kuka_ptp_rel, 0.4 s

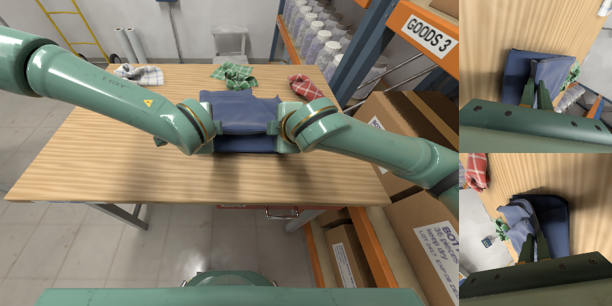R joints 70 38 -66 131 68 -116 23, 524 -128 885, 67 7 -74, -74 1 -67, 7. L joints 117 21 -116 123 72 -90 52, 524 58 884, 67 -5 -74, 74 4 67, 8. Torso joints 222. Base. Head 0 55. Camera 191 0 1244, 57 0 -82, 0 -100 0

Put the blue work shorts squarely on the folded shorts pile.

R: PTP_REL {A1 -4.76, A2 1.20, A3 -2.88, A4 2.43, A5 -9.52, A6 2.62, A7 0.70}
R: GRIP(5.5)
L: PTP_REL {A1 -3.46, A2 -1.65, A3 -2.85, A4 2.24, A5 -5.40, A6 -4.37, A7 7.39}
L: GRIP(6.1)
